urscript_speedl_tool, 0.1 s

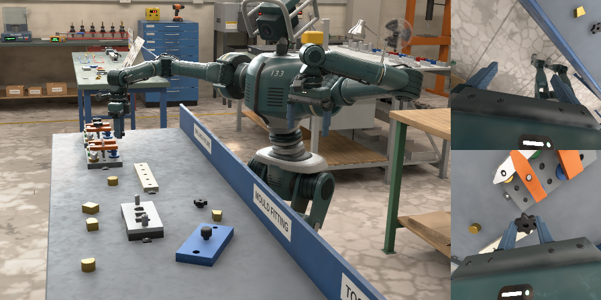R -394 534 2088, 0 100 -1, 13 1 99, 38. L 241 381 1575, 0 100 0, -71 0 70, 110. Base. Camera 666, 0 27 96, 100 -2 0

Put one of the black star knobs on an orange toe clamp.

speedl(in_tool([0.177, 0.097, 0.026, -0.01, -0.01, -1.02]), a=5) # right
rq_move(191) # right
speedl(in_tool([0.000, 0.000, 0.000, 0.00, 0.00, 0.00]), a=5) # left
rq_move(0) # left
set_base([0.000, 0.000, 0.00])
